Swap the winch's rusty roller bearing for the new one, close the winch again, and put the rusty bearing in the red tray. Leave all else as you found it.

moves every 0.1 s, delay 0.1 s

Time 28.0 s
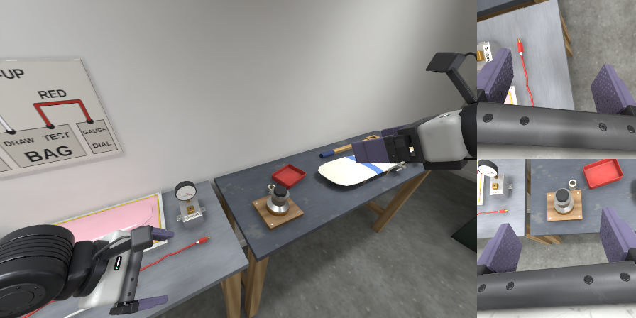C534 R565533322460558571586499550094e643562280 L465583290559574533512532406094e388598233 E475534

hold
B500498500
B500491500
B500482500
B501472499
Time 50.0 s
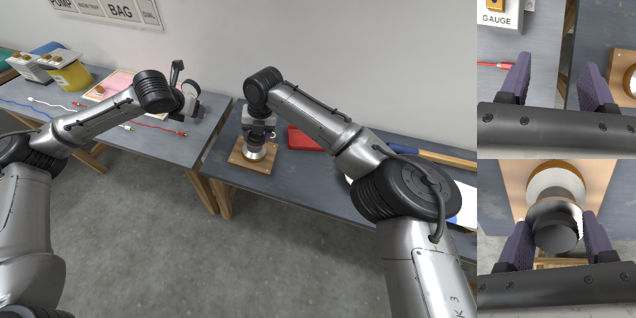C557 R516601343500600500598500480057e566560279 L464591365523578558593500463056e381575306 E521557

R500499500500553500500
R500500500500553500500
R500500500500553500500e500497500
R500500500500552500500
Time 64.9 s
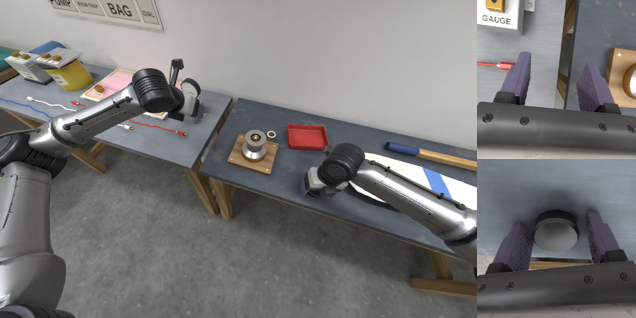C557 R565628307500600500600500492066e618575245 L464591365523578558593500463056e381575306 E521557

R499488500500500500528
R498474502501500500500
R493462507505498501500
R486457512508495503500
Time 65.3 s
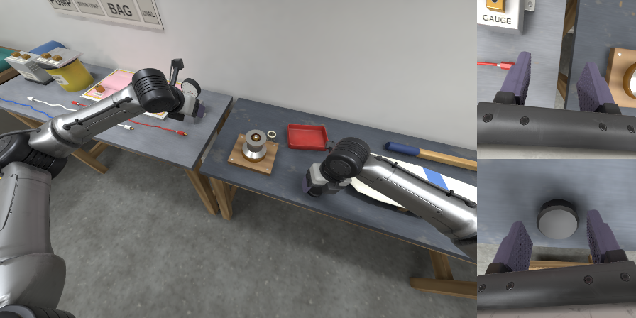C557 R564622307500600500600500492066e618573246 L464591365523578558593500463056e381575306 E521557

R478459518511492504500
R473465522514491504500
R469471525515491504500
R467474526515491503500e485491517
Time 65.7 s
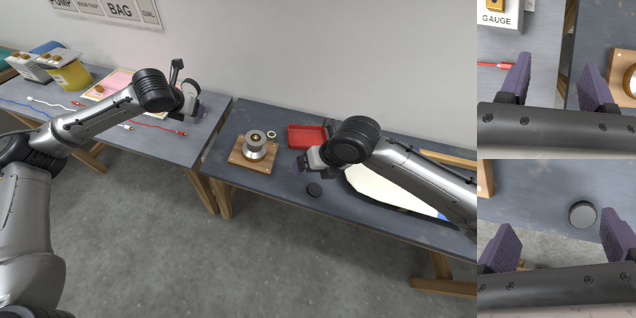C557 R554604315493598519600506505094e616566249 L464591365523578558593500463056e381575306 E521557

R465478528515491503500e483492518
R463480529515491503500e481495519
R462483529515492502500e478497520
R462486530516492502500e479499518
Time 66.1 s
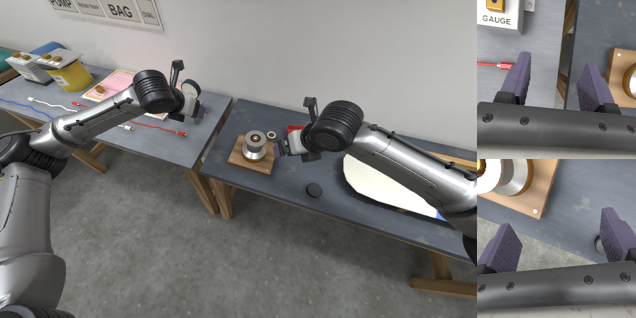C557 R541596326487593536598507518094e609564257 L464591365523578558593500463056e381575306 E521557

R462489530516492501500
R462492530516492501500
R462499529514494501500
R466506526510496500500
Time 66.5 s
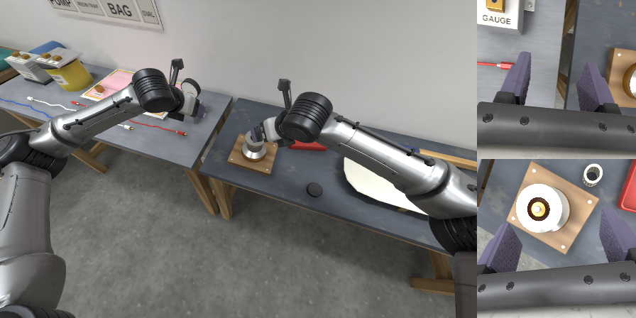C557 R523590341479580556595502532094e598563265 L464591365523578558593500463056e381575306 E521557

R478509517506498500500
R490510508
R498507502501500500500
R500503500
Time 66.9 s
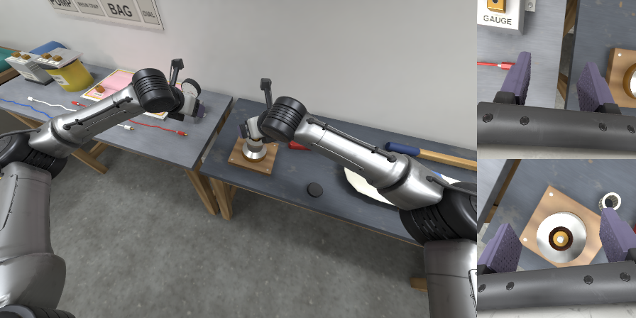C557 R514593347478576561594500535094e590566270 L464591365523578558593500463056e381575306 E521557

hold
hold
R500509500
R500518500
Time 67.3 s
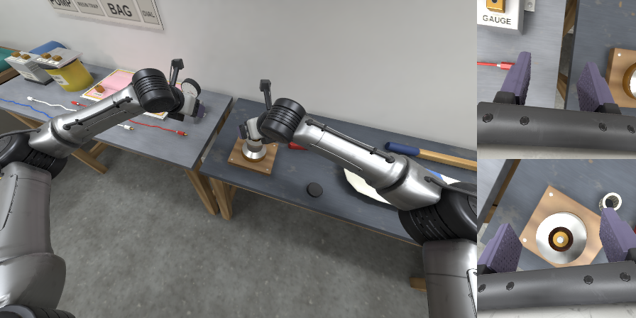C557 R514594347477576561594500535094e590567270 L464591365523578558593500463056e381575306 E521557

R500524500
R500524500500500500460
R500519500500500500460
R500512500500500500460
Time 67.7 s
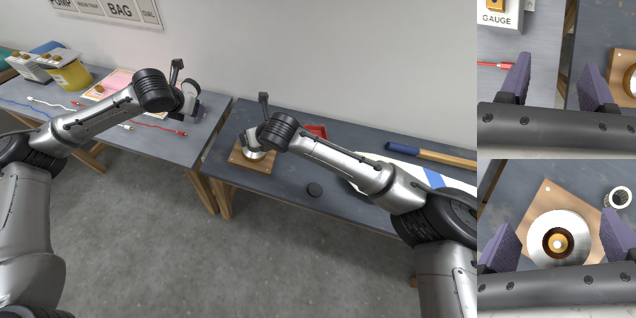C557 R514604347477576561594500535094e590572270 L464591365523578558593500463056e381575306 E521557

R500506500
R500502500500500500460
R500500500500500500460
R500500500500500500460
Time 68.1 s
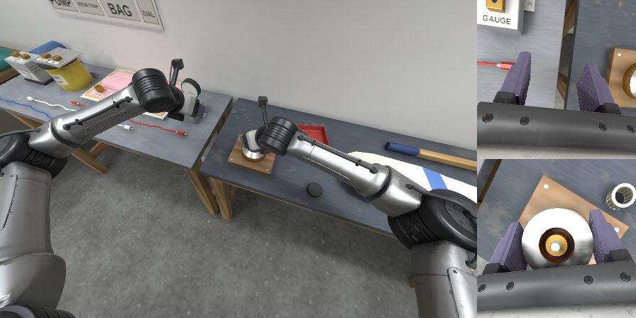C557 R514606347477576561594500535071e590574270 L464591365523578558593500463056e381575306 E521557

R500500500500500500490
R500500500500500500490
R500500500500500500490
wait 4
R500492500
R500483500
R500476500
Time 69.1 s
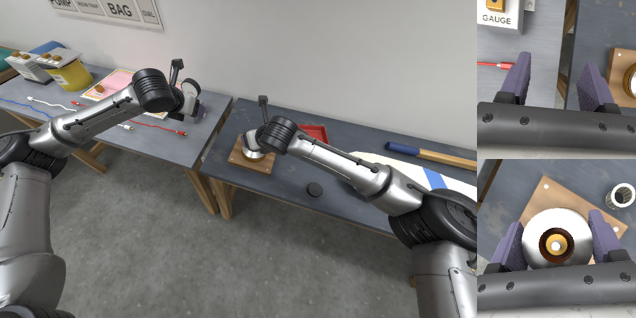C557 R514604347478576561594500535069e590573270 L464591365523578558593500463056e381575306 E521557

R500474500
R500474500
R500474500
R500475501
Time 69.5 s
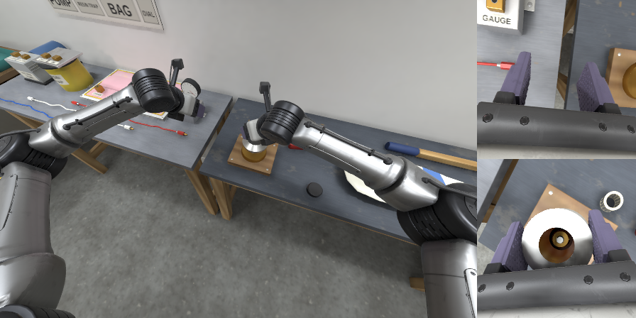C557 R514595347477576561594500535069e590568270 L464591365523578558593500463056e381575306 E521557

R502475500 L502500500
R511479497500501500500 L511500497500501500500
R522484494500502500500 L523499493500503500500
R536496490500504500500 L536498488500506500500
